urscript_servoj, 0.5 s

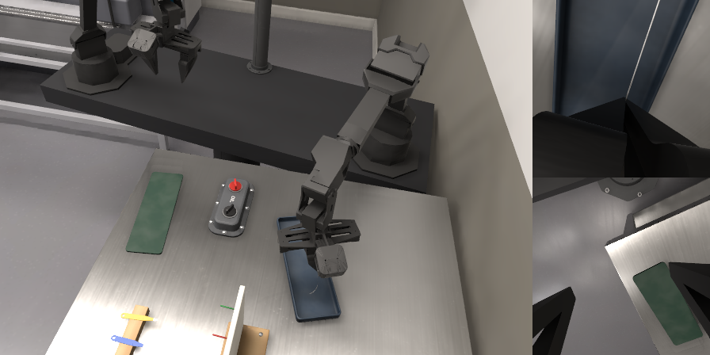R joints 62 27 46 -3 110 62, 288 -62 1084, 2 -6 -100, 2 100 -6, 66. L joints 14 28 78 -11 71 44, 549 386 913, 10 17 -98, -45 89 10, 0. Camera 1008 387 1634, -66 -18 -73, -32 94 6
servoj([1.0831, 0.4727, 0.8012, -0.0497, 1.9121, 1.0854]) # right
rq_move(0) # right
servoj([0.2465, 0.4944, 1.3584, -0.1992, 1.2345, 0.7714]) # left
rq_move(255) # left

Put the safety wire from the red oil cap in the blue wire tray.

servoj([0.2653, 0.5434, 1.3659, -0.2078, 1.1841, 0.7884]) # left
